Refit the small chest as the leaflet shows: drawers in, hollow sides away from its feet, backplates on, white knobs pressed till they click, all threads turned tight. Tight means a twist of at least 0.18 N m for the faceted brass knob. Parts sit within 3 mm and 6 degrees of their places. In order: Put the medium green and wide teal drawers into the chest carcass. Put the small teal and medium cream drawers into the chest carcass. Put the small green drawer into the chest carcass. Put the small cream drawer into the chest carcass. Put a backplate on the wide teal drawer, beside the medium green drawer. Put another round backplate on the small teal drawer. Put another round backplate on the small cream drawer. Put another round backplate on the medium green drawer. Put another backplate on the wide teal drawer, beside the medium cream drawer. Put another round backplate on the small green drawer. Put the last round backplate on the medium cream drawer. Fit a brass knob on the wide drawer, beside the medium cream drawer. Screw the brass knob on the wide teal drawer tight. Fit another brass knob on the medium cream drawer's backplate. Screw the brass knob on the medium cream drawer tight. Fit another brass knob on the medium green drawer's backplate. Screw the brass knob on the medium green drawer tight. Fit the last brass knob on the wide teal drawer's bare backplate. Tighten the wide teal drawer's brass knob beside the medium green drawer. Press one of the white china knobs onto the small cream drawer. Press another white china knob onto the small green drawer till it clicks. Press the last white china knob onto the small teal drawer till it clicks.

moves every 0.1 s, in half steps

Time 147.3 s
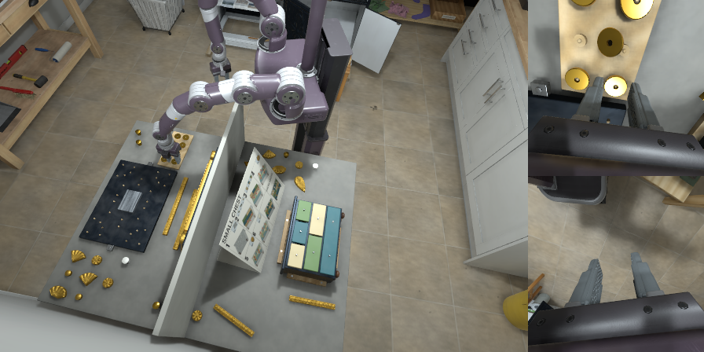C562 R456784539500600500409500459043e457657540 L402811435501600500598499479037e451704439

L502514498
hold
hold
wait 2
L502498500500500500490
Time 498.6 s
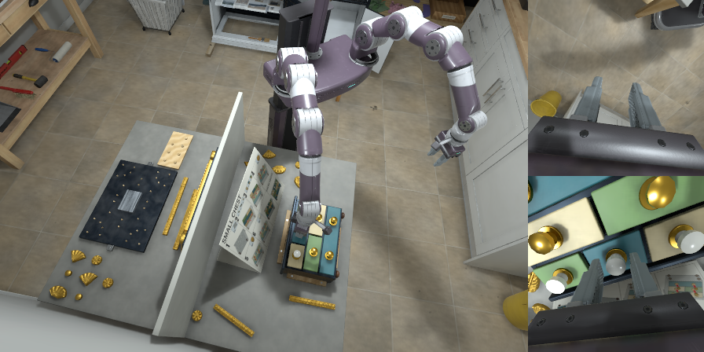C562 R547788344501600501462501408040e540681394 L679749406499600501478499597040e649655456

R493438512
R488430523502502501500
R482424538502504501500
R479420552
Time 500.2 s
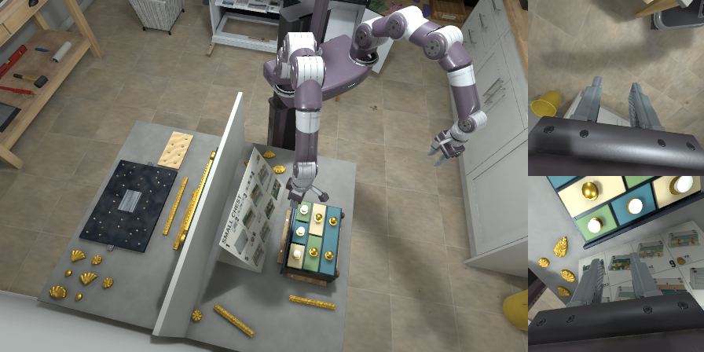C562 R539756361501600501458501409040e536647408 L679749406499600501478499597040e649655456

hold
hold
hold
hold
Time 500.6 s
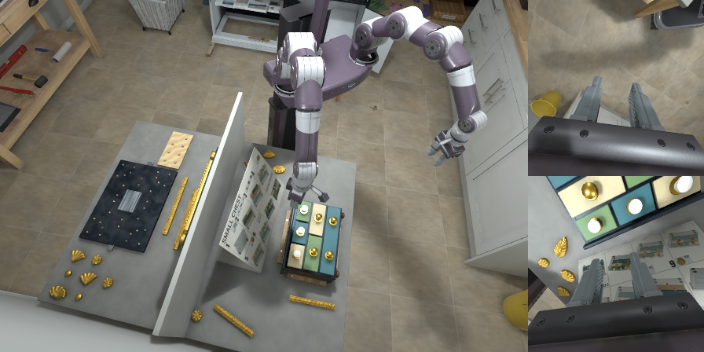C562 R539756361501600501458501409040e536647408 L679749406499600501478499597040e649655456

hold
hold
hold
hold
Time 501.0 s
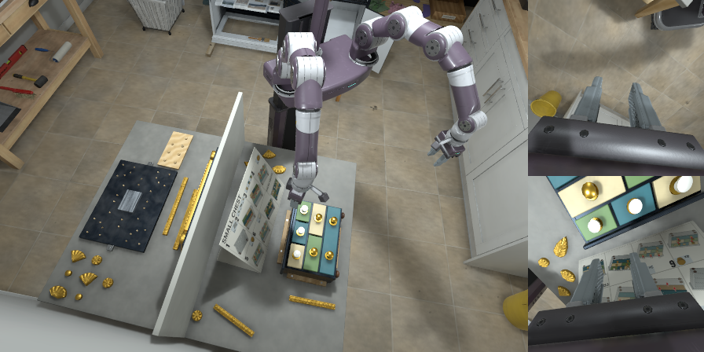C562 R539756361501600501458501409040e536647408 L679749406499600501478499597040e649655456

done
